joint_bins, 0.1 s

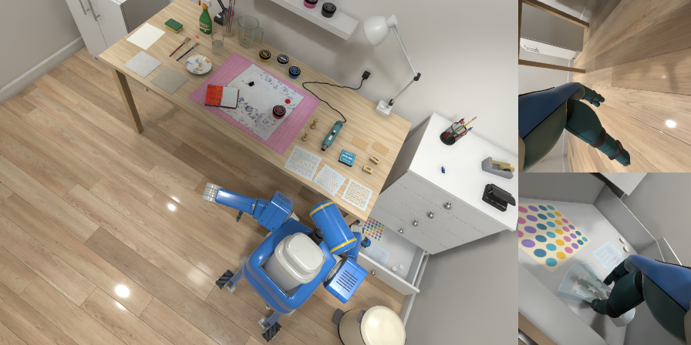R joints 23 12 -23 62 -17 -83 100, 564 -267 124, 0 0 -100, 29 -96 0, 15, tips 15 26 124, 15 68 126, 6 44 66. L joints -53 73 -20 137 11 -95 114, 42 455 251, -51 7 -86, -26 -96 8, 96, tips 15 12 123, 21 -106 124, 4 -106 125. Torso joints 109. Base. Camera -487 44 2114, 40 24 -88, 70 -70 13

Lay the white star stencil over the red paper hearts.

128 128 128 130 128 126 127 33 128 128 128 128 128 128 128 128 129 128 128 128 128 128 128 128 255 128 128 128 128 128 128 128 128 128 128 128 128 128
